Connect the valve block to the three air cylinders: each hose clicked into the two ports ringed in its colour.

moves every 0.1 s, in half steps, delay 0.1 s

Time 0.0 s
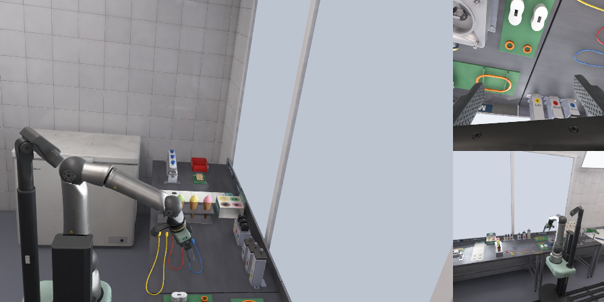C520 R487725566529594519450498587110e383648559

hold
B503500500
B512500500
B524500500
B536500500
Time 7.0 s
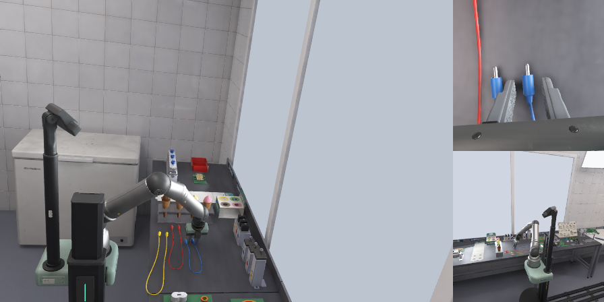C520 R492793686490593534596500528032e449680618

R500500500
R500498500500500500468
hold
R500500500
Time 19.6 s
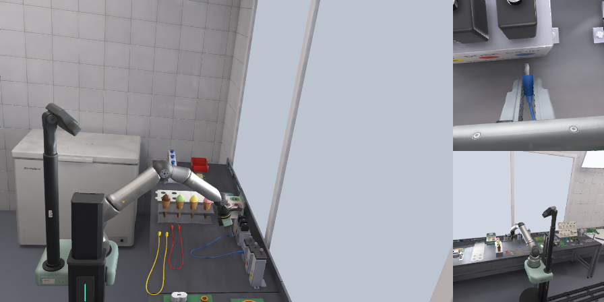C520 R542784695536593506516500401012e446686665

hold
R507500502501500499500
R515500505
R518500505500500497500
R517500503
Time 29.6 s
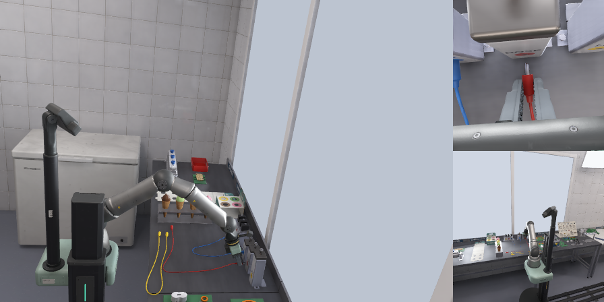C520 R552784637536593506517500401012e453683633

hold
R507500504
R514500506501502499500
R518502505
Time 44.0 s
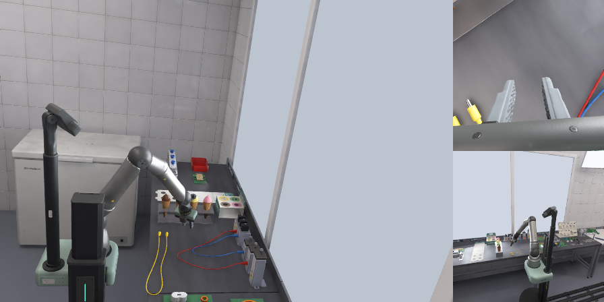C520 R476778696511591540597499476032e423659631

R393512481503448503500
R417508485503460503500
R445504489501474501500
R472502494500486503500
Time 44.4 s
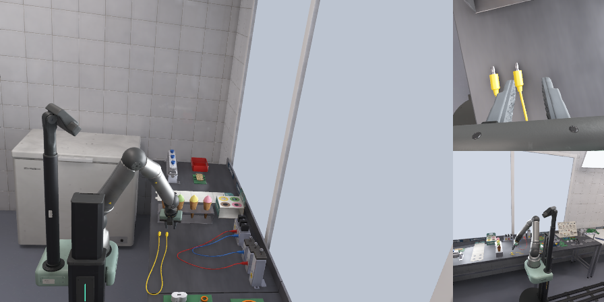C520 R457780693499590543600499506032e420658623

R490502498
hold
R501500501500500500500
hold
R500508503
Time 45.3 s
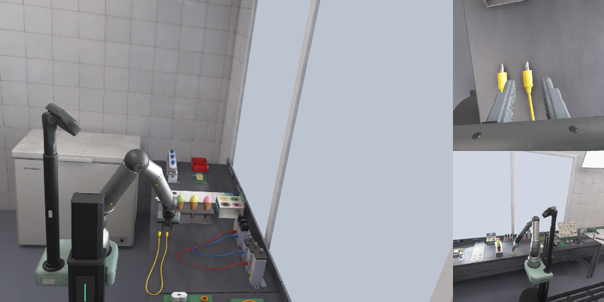C520 R456784694496590543600500508032e425660624

R498538507
R500524503
R500514500
R500506500
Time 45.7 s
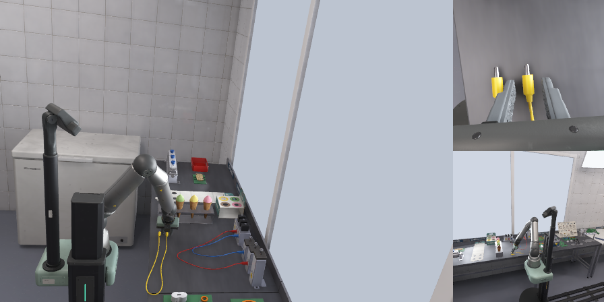C520 R456793696496590543600500508032e433665626

hold
hold
R500500500500500500468
hold
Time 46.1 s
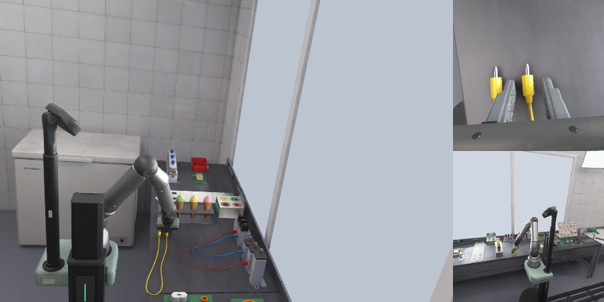C520 R456793696497590543600500508027e433665626

hold
hold
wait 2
R500486500500502500500
R503470497500506500500
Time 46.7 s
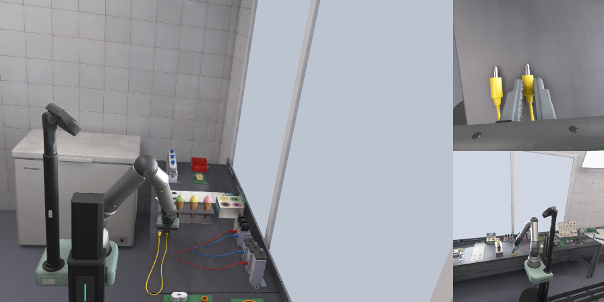C520 R456793696497590543600500508012e433665626

R512444492500516500500
R524426482500526500500
R553438457500532500500
R581462434500536500500
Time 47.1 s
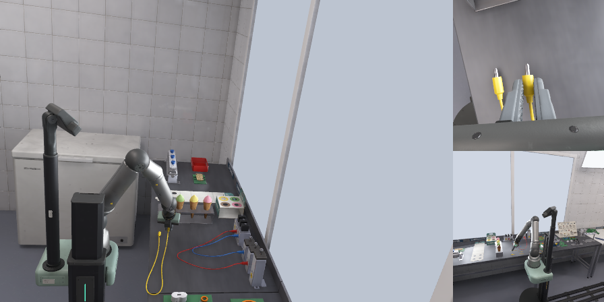C520 R458782693502590543600500496012e421658625

R595484423501540501500
R598496417500540500500
R598504417500540500500
R598504417499540499500
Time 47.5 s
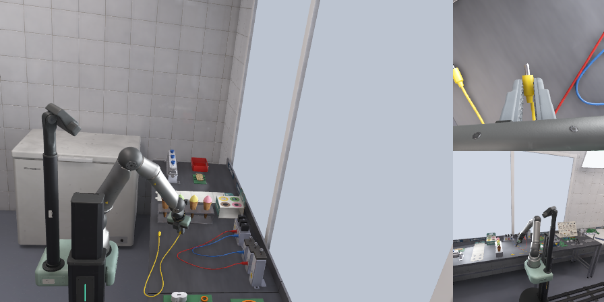C520 R481777675515590540593501464012e420658619

R598502417499540499500
R598502417499538499500
R597500416499538499500
R597500419500540500500
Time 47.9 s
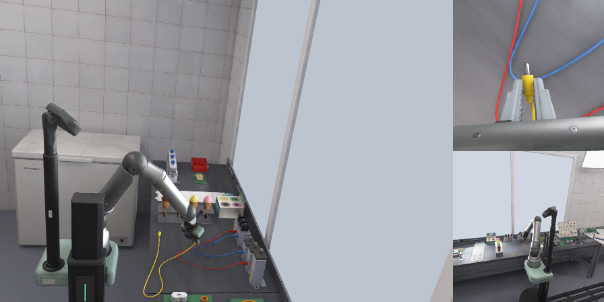C520 R502778656526590534579500438012e426661617

R598502417500540500500
R597502416499540499500
R597502416499540499500
R597502416500540497500
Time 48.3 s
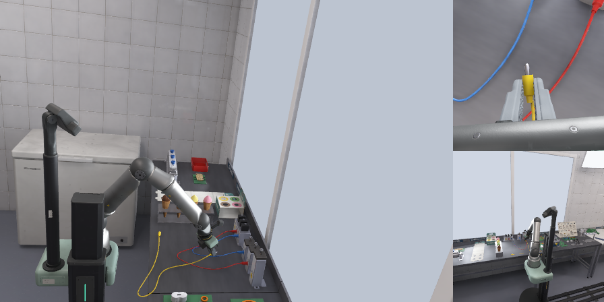C520 R523778637535591524556500417012e435667617

R595504417500538497500
R594504421500538500500e552546503
R592514437500536500500
R582526455499530499500
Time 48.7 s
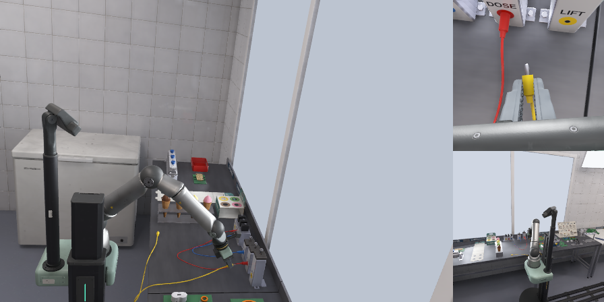C520 R542778621540590514533500406012e443675618

R556528477499520499500
R533520494499512499500
R514510500
hold
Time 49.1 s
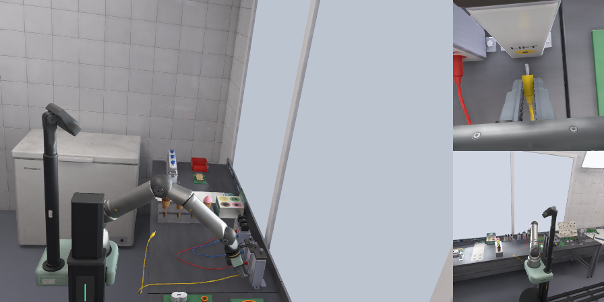C520 R555784615542590507516500401012e453685621

hold
hold
hold
hold
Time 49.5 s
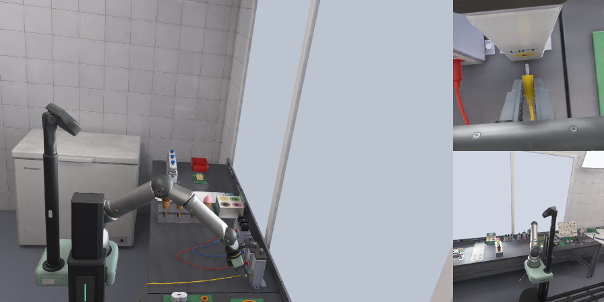C520 R555784615542590507516499401012e453685621

hold
hold
hold
hold
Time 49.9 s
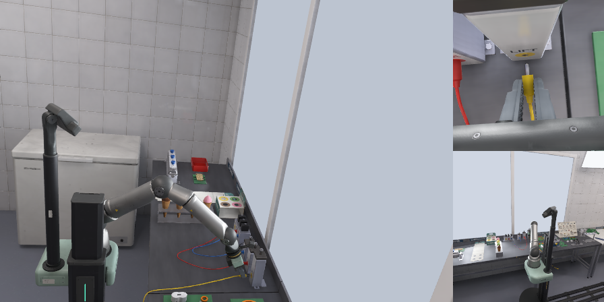C520 R555784615542590507517499401012e453685621

hold
hold
hold
hold
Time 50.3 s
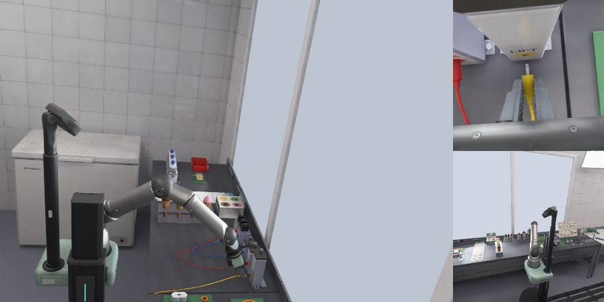C520 R555784615542590507517499401012e453685621

hold
hold
hold
hold
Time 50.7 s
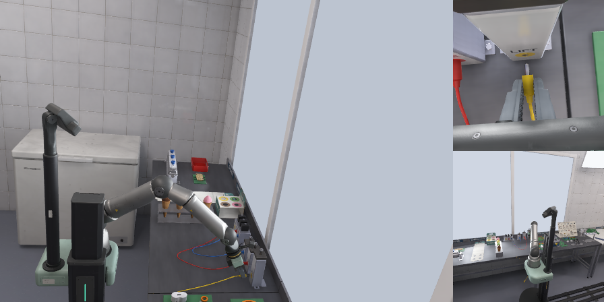C520 R555784615542590507517499401012e453685621

hold
hold
hold
hold
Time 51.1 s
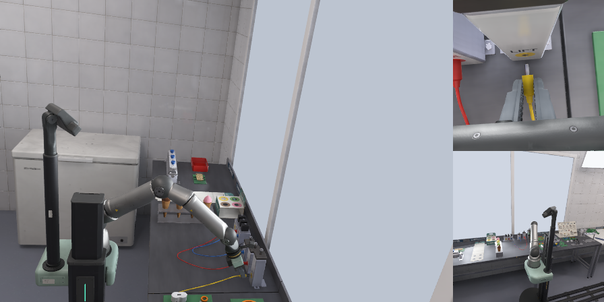C520 R555784615542590507517499401012e453685621

hold
hold
hold
hold
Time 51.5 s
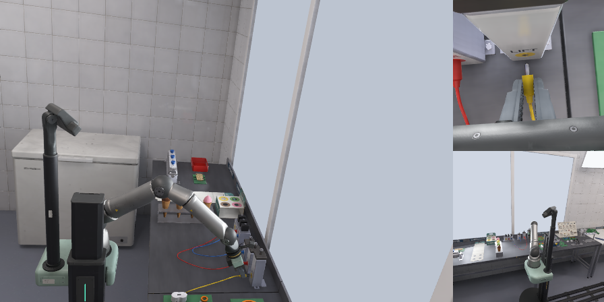C520 R555784615542590507517499401012e453685621

hold
hold
hold
R508500503501500499500
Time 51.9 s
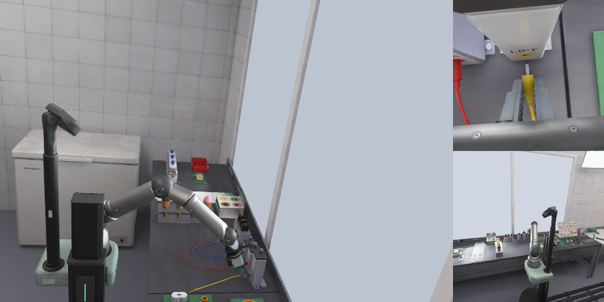C520 R555784615542590507517499401012e453685621

R518500505
R521502505
R518500505
R517498503
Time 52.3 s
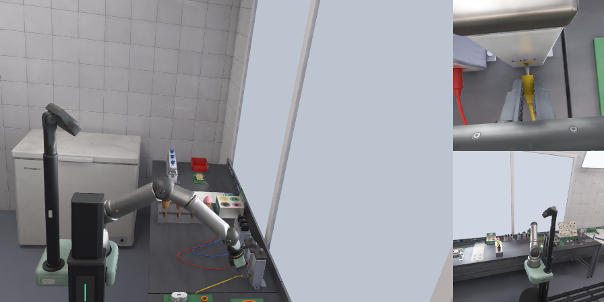C520 R558784616543590507517500401012e455688621

R523502503
R524502505
R527502505
R530502505
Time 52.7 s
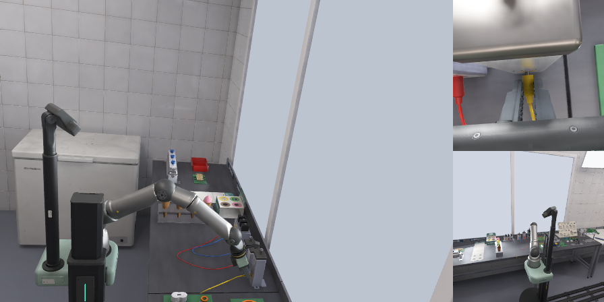C520 R561784616541591507517500401012e457690622

R530502505
R530502505
hold
hold
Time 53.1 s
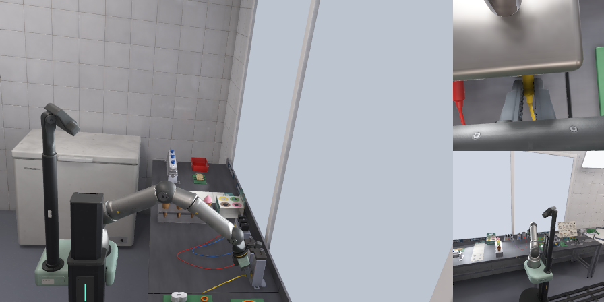C520 R562784616539592507517501401012e458692622

hold
hold
hold
hold
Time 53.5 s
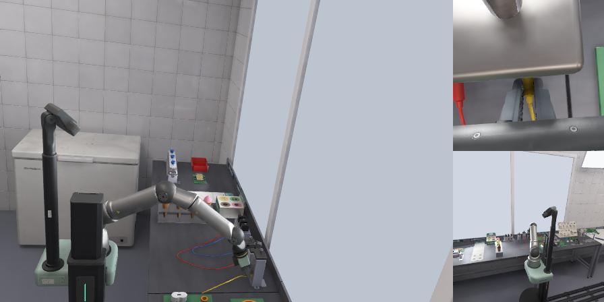C520 R562784616539592507517501401012e458692622

R532502505
R535502505
R537502506
hold
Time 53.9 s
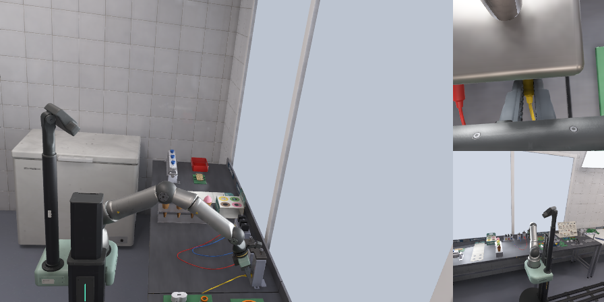C520 R562784616539592507517501401012e458692622

hold
hold
hold
hold
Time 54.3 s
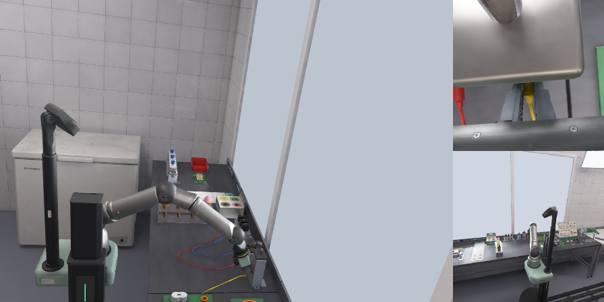C520 R562784616538592507517501401012e459692622

hold
R523502503
R513502502
R503502500
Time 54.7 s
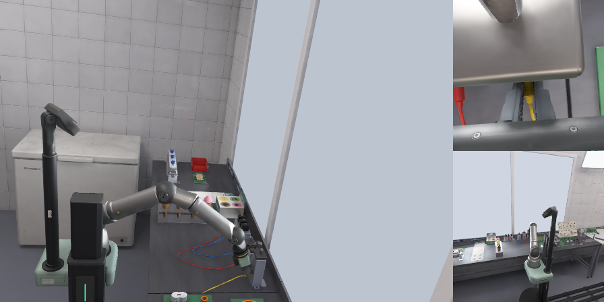C520 R562784616539592507517501401012e458692622

R497502500
hold
R496500498
hold
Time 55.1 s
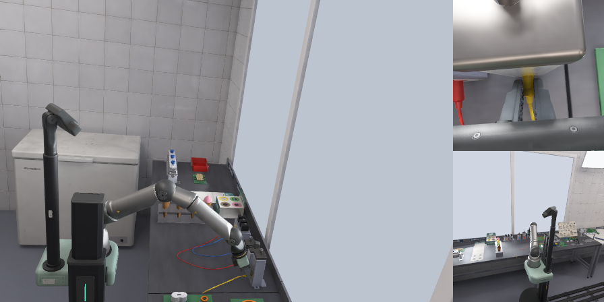C520 R562784616543590507516500401012e457690622

hold
hold
hold
hold
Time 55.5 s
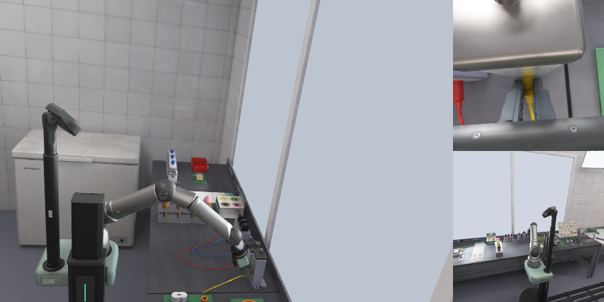C520 R562784616543590507517500401012e457689622

hold
hold
hold
hold
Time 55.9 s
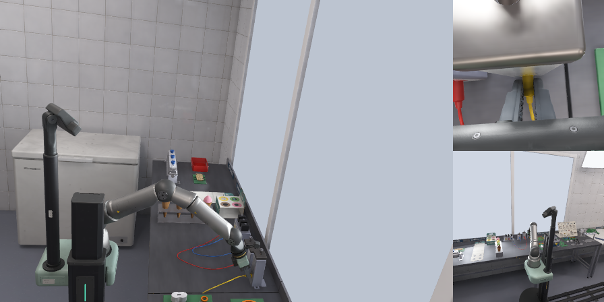C520 R562784616543590507517500401012e457689622

hold
hold
hold
hold
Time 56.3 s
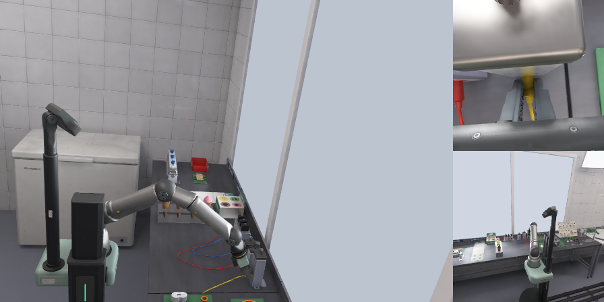C520 R562784616543590507517500401012e457689622

hold
hold
hold
hold
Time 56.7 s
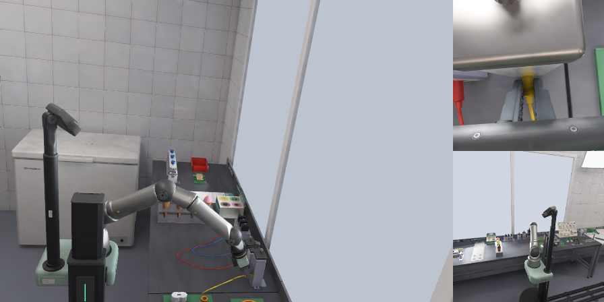C520 R562784616543590507517500401012e457689622

hold
hold
hold
hold
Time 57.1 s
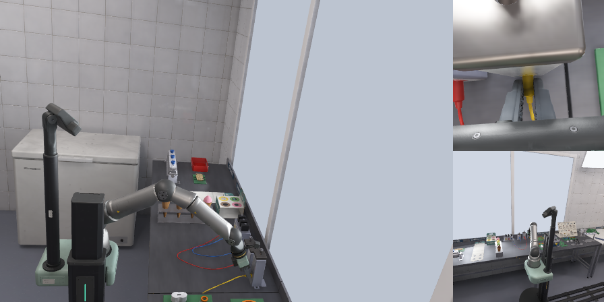C520 R562784616543590507517500401012e457689622

hold
hold
hold
hold
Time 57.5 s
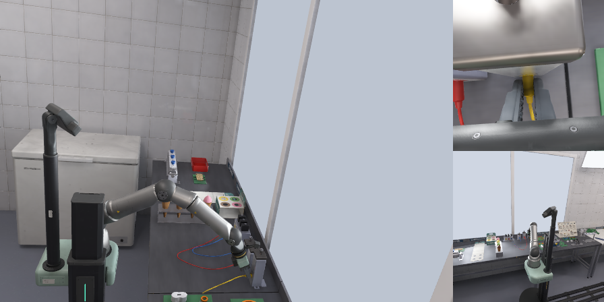C520 R562784616543590507517500401012e457689622

hold
hold
hold
hold
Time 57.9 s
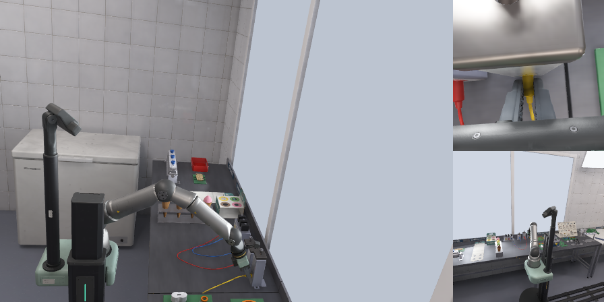C520 R562784616543590507517500401012e456689622

hold
hold
hold
hold
